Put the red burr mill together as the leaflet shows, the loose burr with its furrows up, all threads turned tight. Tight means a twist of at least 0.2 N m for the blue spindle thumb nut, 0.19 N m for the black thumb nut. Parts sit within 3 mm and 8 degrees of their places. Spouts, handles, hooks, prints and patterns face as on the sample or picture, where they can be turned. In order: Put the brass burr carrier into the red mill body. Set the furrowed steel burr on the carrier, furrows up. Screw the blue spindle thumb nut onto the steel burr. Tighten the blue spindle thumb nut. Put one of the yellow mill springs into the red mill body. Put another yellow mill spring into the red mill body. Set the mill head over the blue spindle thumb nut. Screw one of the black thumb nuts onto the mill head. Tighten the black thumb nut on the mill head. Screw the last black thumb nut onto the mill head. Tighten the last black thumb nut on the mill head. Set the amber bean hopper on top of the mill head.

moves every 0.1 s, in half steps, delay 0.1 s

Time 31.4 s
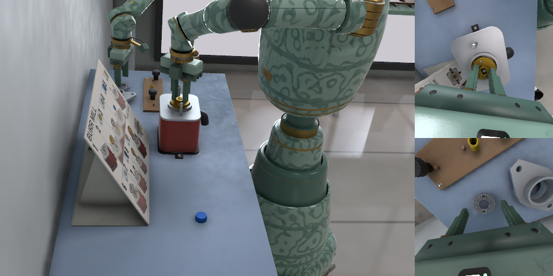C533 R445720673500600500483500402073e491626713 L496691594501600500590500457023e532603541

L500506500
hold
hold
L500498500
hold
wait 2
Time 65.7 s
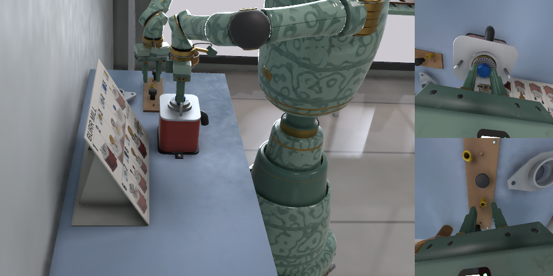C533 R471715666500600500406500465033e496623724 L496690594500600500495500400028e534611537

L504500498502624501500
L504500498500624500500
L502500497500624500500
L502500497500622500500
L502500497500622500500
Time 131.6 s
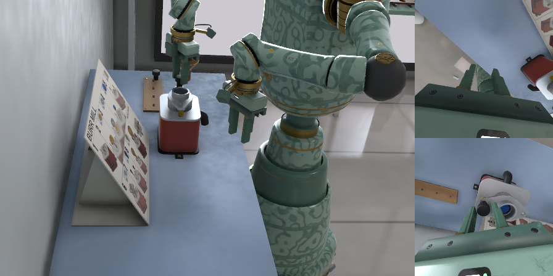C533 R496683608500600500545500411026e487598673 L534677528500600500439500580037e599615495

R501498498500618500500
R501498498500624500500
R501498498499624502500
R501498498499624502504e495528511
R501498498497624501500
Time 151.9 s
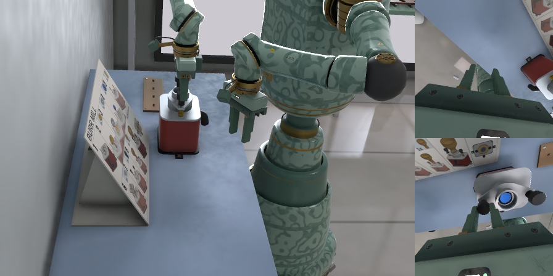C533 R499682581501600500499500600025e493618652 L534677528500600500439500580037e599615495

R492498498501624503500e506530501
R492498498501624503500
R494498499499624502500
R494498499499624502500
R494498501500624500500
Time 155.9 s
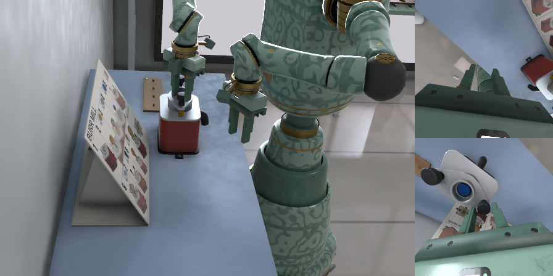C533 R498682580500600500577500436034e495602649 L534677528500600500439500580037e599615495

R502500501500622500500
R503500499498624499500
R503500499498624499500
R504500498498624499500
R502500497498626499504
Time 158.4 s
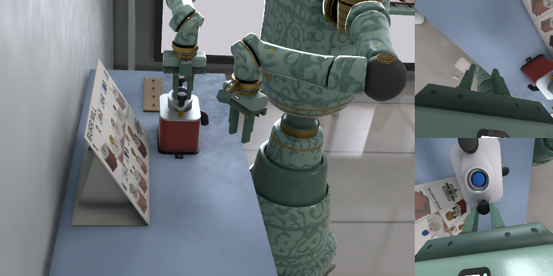C533 R498682580500600500600500502025e495627653 L534677528500600500439500580037e599615495

R499500502500530500500
hold
R502498501500492500500
R500498500500450500500
R500500500500404500500
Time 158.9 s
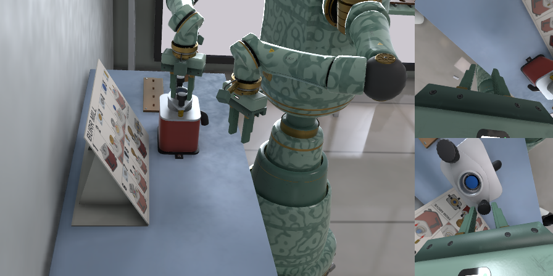C533 R498682580500600500599500485034e496629653 L534677528500600500439500580037e599615495

R500500500500380500500
R502498501500376500500e496478500
R502498501500378500500
R502498501500378500500
R500498500500376500500
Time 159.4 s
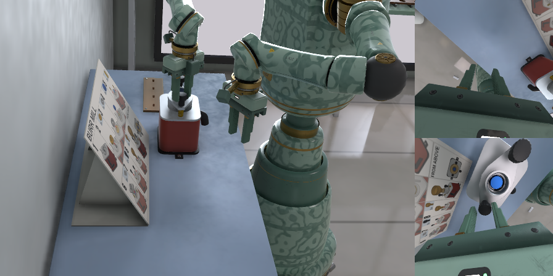C533 R498682580500600500561500579034e494623652 L534677528500600500439500580037e599615495

R500498500500376500500
R500500500500376500500
R502500501500378500500
R502498501500378500500
R502498501500376500500
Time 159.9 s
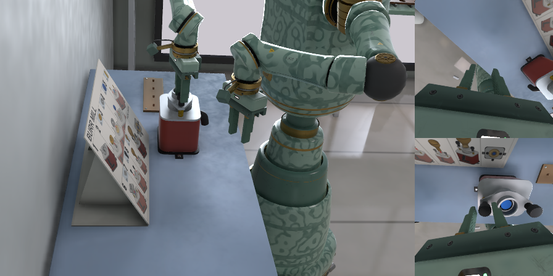C533 R498682580500600500445500584034e494614651 L534677528500600500439500580037e599615495

R500498500500376500500
R500500500500376500500
R499500502500378500500e500488500
R499498502500378500500
R502498501500376500500
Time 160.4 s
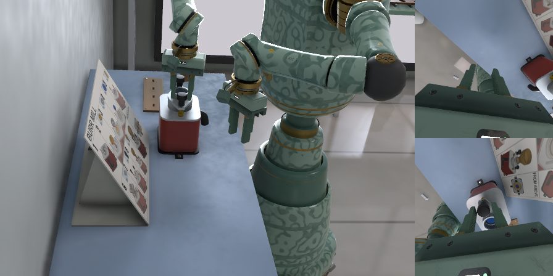C533 R498682580500600500401500487034e494610651 L534677528500600500439500580037e599615495

R502500501500376500500
R502500501500378500500
R500498500500376500500
R500498500500376500500
R502500501500378500500
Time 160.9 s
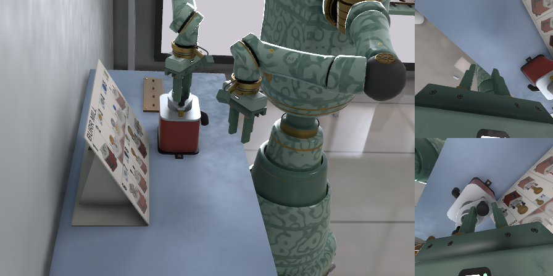C533 R498682580500600500459500409034e494606650 L534677528500600500439500580037e599615495

R502500501500376500500
R500498500502384501500
R500498500502426501500
hold
R501500503500496500500
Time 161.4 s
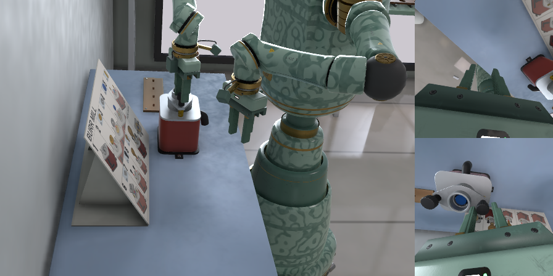C533 R498682580500600500544500410034e495603649 L534677528500600500439500580037e599615495

hold
R500498500500508500485
R500498500500550500500e497512505
R503498499498596499500
R501498498498620499500
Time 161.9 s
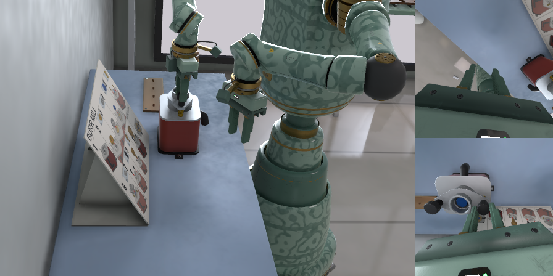C533 R498682581500600500523500403026e495604649 L534677528500600500439500580037e599615495

R502498497498624499500
R502498497498624499500
R502498497497624501500
R501498494497624501500
R501498494497624501500
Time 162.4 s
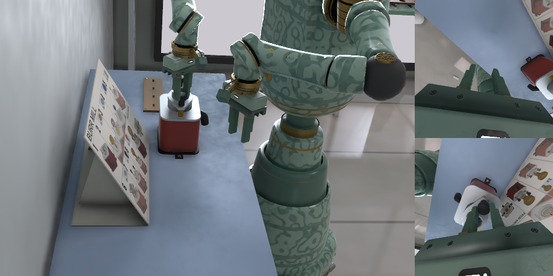C533 R498683581500600501423501437026e494607650 L534677528500600500439500580037e599615495

R500498493497624501500
R500498493497624501500
R498498492499624502500e500524504
R498498492499624502500
R495498492498624503500
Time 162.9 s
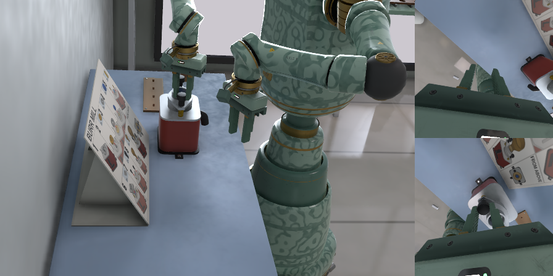C533 R498683581501600501409500542026e494612651 L534677528500600500439500580037e599615495

R495498492498624503500
R495498492498626503500
R494498494500626504500
R494498494500624504500
R493498496501624503500
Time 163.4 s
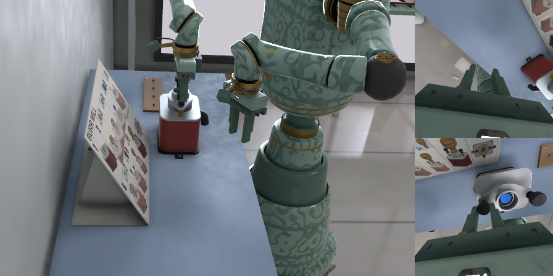C533 R499683581501600500498500600026e494617652 L534677528500600500439500580037e599615495

R493498496501624503500
R492498498501624503500e504530500
R494498499500626500500
R494498499500626500500
R496498500500624500500
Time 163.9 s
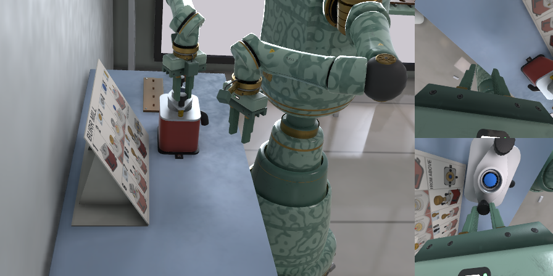C533 R498683580500600500589500545026e494625653 L534677528500600500439500580037e599615495

R496498500500616500510
R497498501500576500509
R500500500500522500500
R502500501499454502500
R502498501500404500500
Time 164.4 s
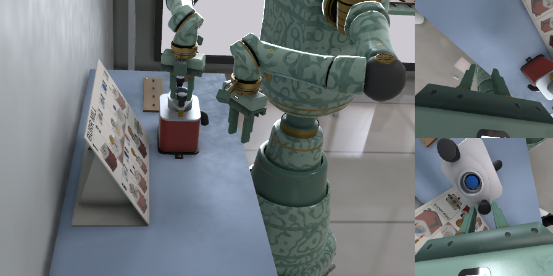C533 R498683580500600500599500486035e496629653 L534677528500600500439500580037e599615495

R500498500500382500500
R500500500500378500500
R502500501500376500500
R502498501500376500500
R502498501500376500500
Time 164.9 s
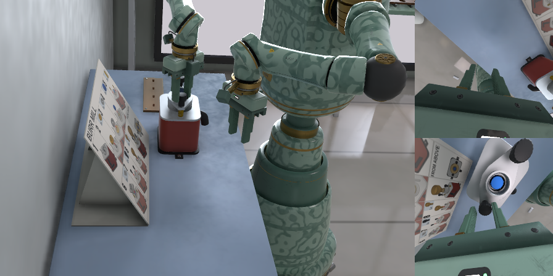C533 R498683580500600500560500580035e494622652 L534677528500600500439500580037e599615495

R500498500500376500500
R500498500500376500500e499482497
R502498501500378500500
R502500501500378500500
R499500502499376502500
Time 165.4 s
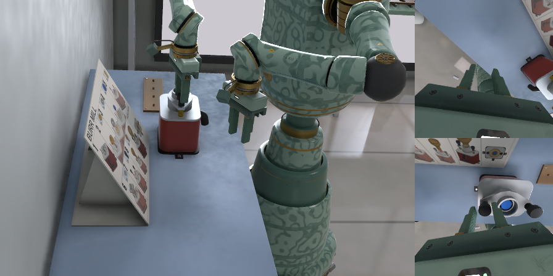C533 R498683580500600500454500589035e494616652 L534677528500600500439500580037e599615495

R500498500500376500500
R502498501500376500500
R502500501500378500500
R499498502500378500500
R500498500500376500500
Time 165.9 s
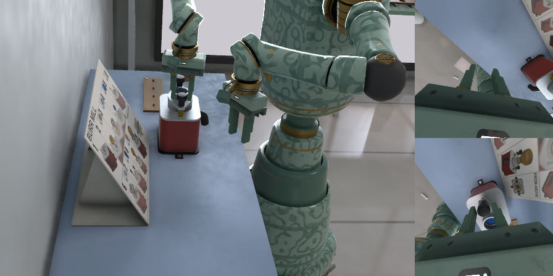C533 R498683580500600500400500497035e494610651 L534677528500600500439500580037e599615495

R500498500500376500500
R502500501500376500500
R502500501500378500500
R502500501500378500500e502492497
R500498500500376500500
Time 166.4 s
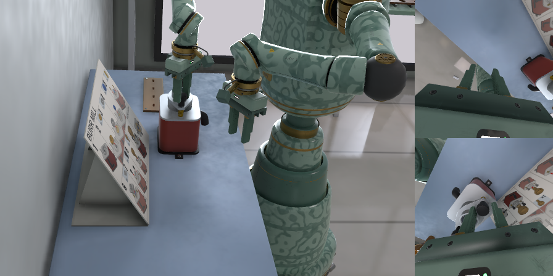C533 R498683580500600500470500405035e494605649 L534677528500600500439500580037e599615495

R500498500500376500500
R500498500500384500500
R502500501500426500500
hold
hold
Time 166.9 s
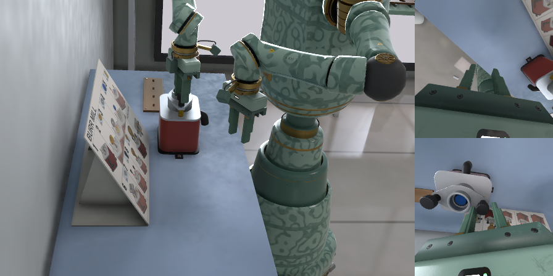C533 R498683580500600500545500411035e495603649 L534677528500600500439500580037e599615495

hold
R500498500500550500484
R500498500500600500500
R500500500500622500500
R502498497500624500500e497518505
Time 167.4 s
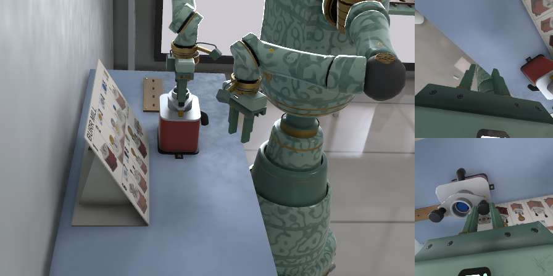C533 R498683581500600500490500400025e495604649 L534677528500600500439500580037e599615495

R502498497499624502500
R502498497499624502500
R501498494497624501504
R501498494497624501500
R500498493497624501500
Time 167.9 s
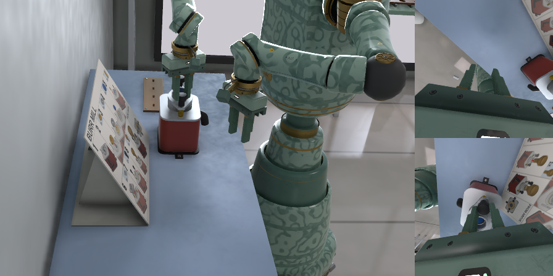C533 R498683581500600501411501455025e494608650 L534677528500600500439500580037e599615495

R500498493497624501500
R498498492497624501500
R498498492499624502500e500524504
R495498492499624502500
R495498492498624503500
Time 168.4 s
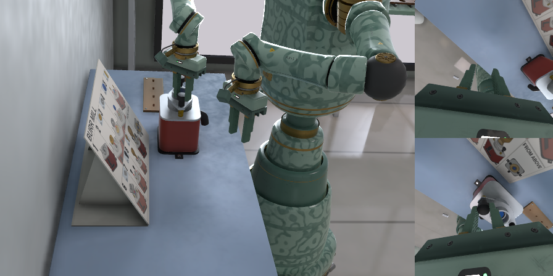C533 R498683581501600501421500561026e494612651 L534677528500600500439500580037e599615495

R495498492498624503500
R494498494498624503500
R494498494500624504500
R493498496501624503500
R493498496501626503500
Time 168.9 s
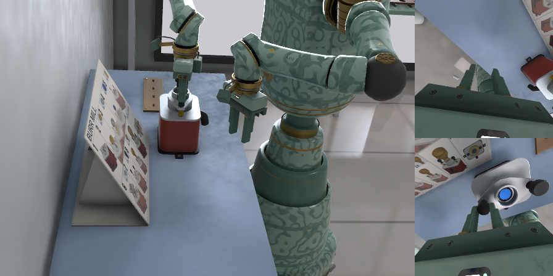C533 R499683581501600500530500596026e494619652 L534677528500600500439500580037e599615495

R500500500500486500500
hold
hold
hold
hold
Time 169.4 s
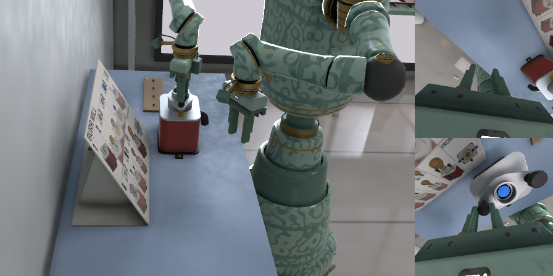C533 R498683581501600500525499597026e494619652 L534677528500600500439500580037e599615495

R503500499500508500500
R503500499500516500500
R503500499498514499500
hold
hold
R503500499500504500510
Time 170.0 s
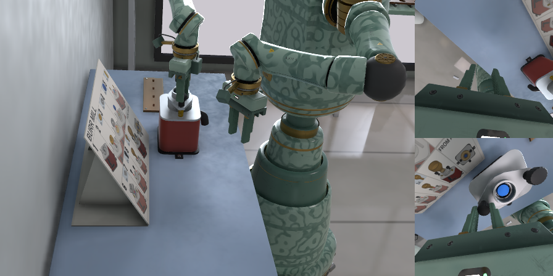C533 R498683581501600500530499595025e494619652 L534677528500600500439500580037e599615495

R503500499500504500509
hold
hold
R500498500
R500490500
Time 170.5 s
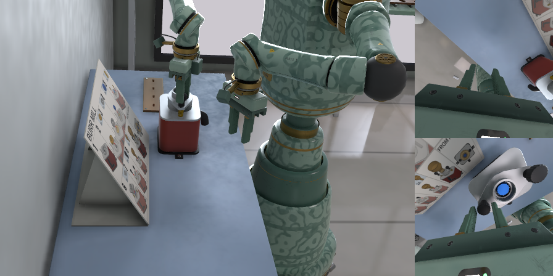C533 R499683581501600500532499595035e494619652 L534677528500600500439500580037e599615495

R502482501
R502472501
R500466507
R499466532
R500472561499502502540
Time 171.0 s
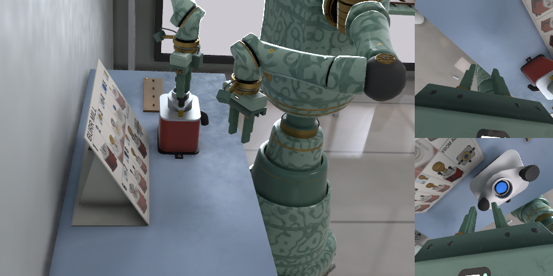C533 R499678581501600500532500595035e493616653 L534677528500600500439500580037e599615495

R498482591499504502540
R499494609500504500540
R499500617501504498535
R501502618
R501502618501502498500
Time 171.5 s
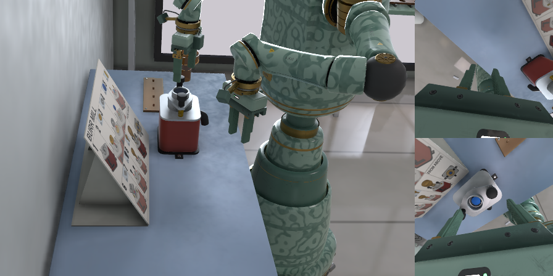C533 R499674604500600499535501594110e486614675 L534677528500600500439500580037e599615495

R502504619500504500500
R502510619503504499500
R501518618503504499500
R500528615503504499500
R501534613
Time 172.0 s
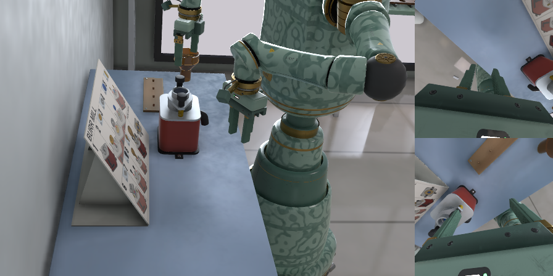C533 R499677637500600499538501593110e489615712 L534677528500600500439500580037e599615495

R499536612501504498500
R499536612500504500500
R495534612502504501500
R493534611
R490536609501504498500
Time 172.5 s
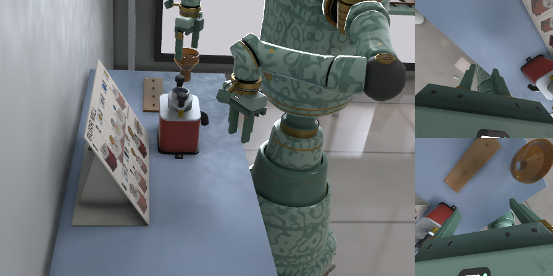C533 R499686667500600499541501591110e506616740 L534677528500600500439500580037e599615495

R490536609
R496534606502504501500
R506530597
R512522573502502501500
R512514545500502500500
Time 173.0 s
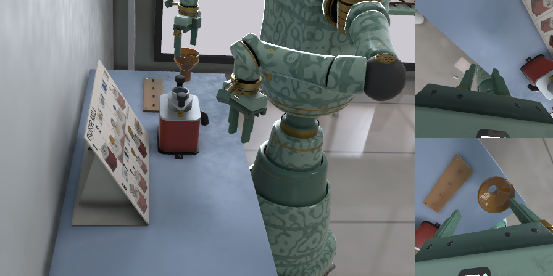C533 R498694692500600499543501590110e524614755 L534677528500600500439500580037e599615495

R506506520
hold
hold
hold
hold
R501508498502500501500
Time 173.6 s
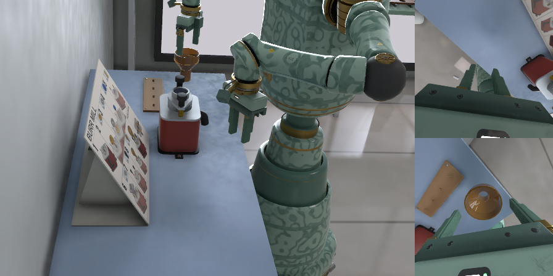C533 R500696698500600499544501590110e530613757 L534677528500600500439500580037e599615495

R501518498
R499530497
R501536498
R500532500
R500524500
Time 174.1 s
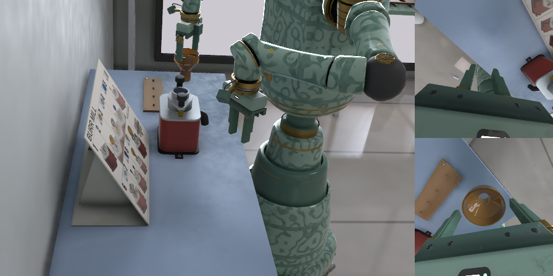C533 R500704697500600500544500590110e526615756 L534677528500600500439500580037e599615495

R502514501
R500506500
hold
hold
R500500500500500500477
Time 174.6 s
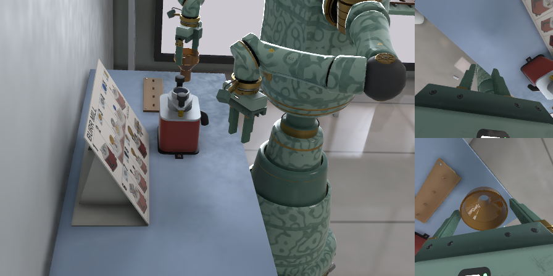C533 R500706697500600500544500590110e526616755 L534677528500600500439500580037e599615495

hold
hold
hold
R502496501
R502486501
R500474496
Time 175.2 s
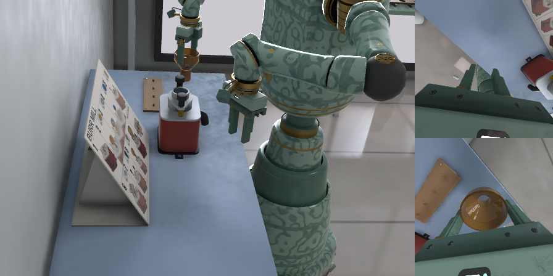C533 R500705697500600500544500590089e526616755 L534677528500600500439500580037e599615495

R492462479
R486452458
R484452431
R487454410e426506445
R500450401
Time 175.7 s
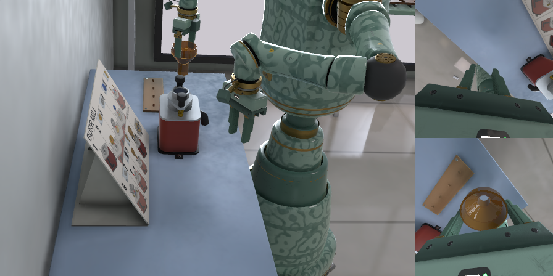C533 R497695686500600500544500590089e521616752 L534677528500600500439500580037e599615495

R510442403
R515440406
R513438407500498500500
R508438406
R505440404
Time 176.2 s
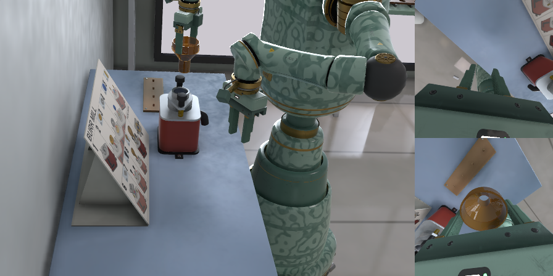C533 R498679661499600501543500590089e501615735 L534677528500600500439500580037e599615495

R502440405
R499438406e457468401
R499438406
R499440406
R500442404
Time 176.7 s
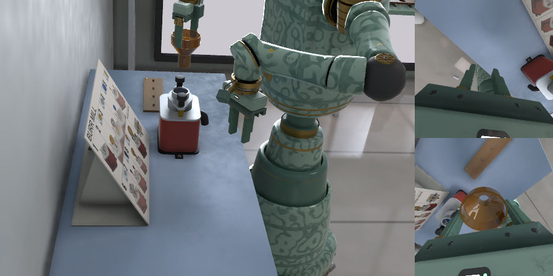C533 R498663636500600501543499590089e488608709 L534677528500600500439500580037e599615495

R500448401
R500462397
R500480392498498499500
R500500390
R498516396
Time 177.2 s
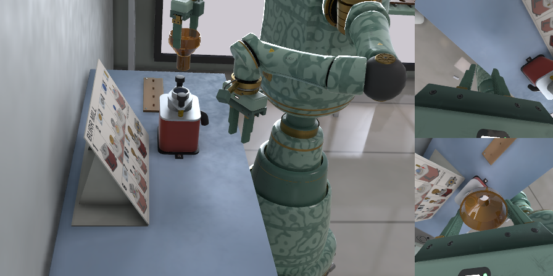C533 R497654608500600501542499591089e485601682 L534677528500600500439500580037e599615495

R499532425
R498538457
R498532485
R498520499
R499508502
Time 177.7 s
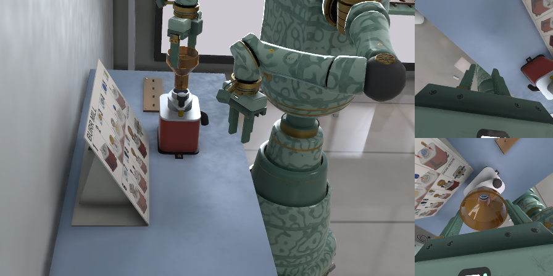C533 R497661594500600501542499591089e488605666 L534677528500600500439500580037e599615495

hold
R500500500
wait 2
R502502501
R502506501
R502510501
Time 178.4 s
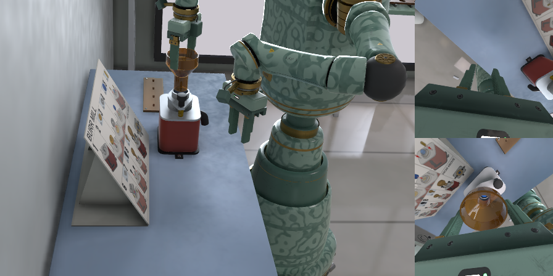C533 R497662594500600500542500591089e488606666 L534677528500600500439500580037e599615495

R502510501
R502510501
R502510501
R500510500
R500510500
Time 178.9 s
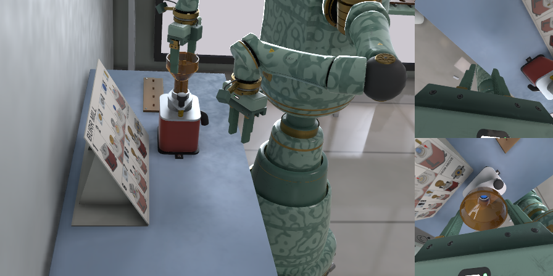C533 R497665594500600500542500591089e488608666 L534677528500600500439500580037e599615495

R502512501
R502510501
R499508502
R499506502
hold
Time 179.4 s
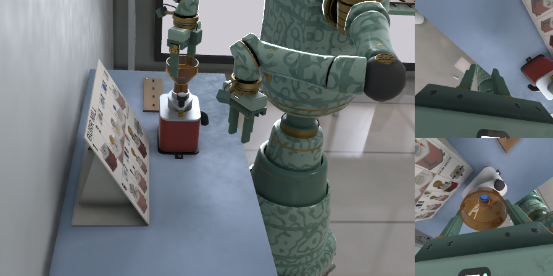C533 R497668594500600500542500591089e488610666 L534677528500600500439500580037e599615495

hold
R500502500500500500515
hold
hold
hold
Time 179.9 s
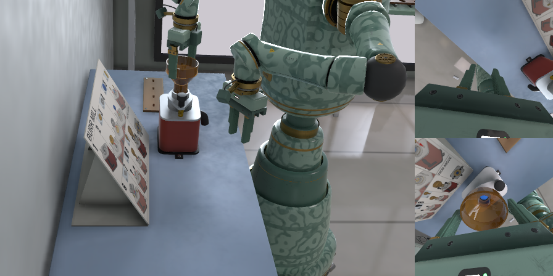C533 R497668594500600500542500591104e488610666 L534677528500600500439500580037e599615495

R502494501
R502482501
R502468501
R502456501
R500450504
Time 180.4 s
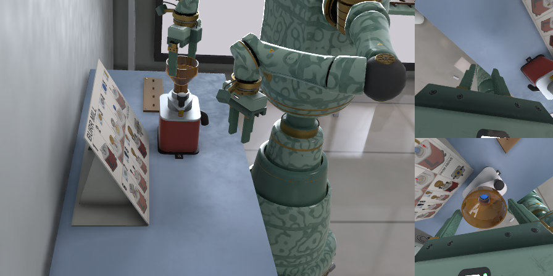C533 R497665594500600500542500591104e488608666 L534677528500600500439500580037e599615495

R492456521
R486464543
R476472570
R467476588
R466480590
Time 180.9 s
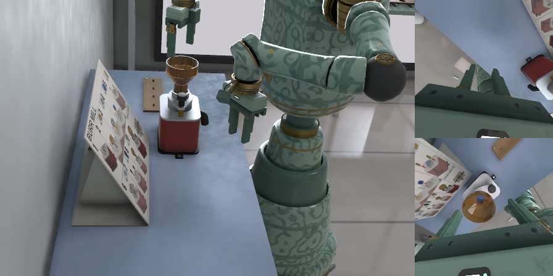C533 R494655603500600500542500591104e486601675 L534677528500600500439500580037e599615495

R471482578502500501500
R480486556
R488492535
R495496516
hold
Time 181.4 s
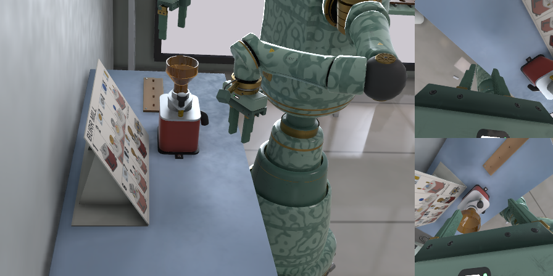C533 R488651620499600500542500591104e486599692 L534677528500600500439500580037e599615495

hold
hold
hold
hold
hold
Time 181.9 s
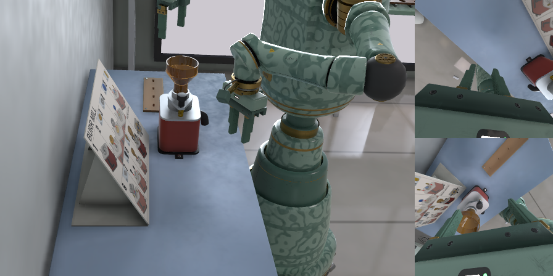C533 R487651621500600501542500591104e486599693 L534677528500600500439500580037e599615495

hold
hold
hold
hold
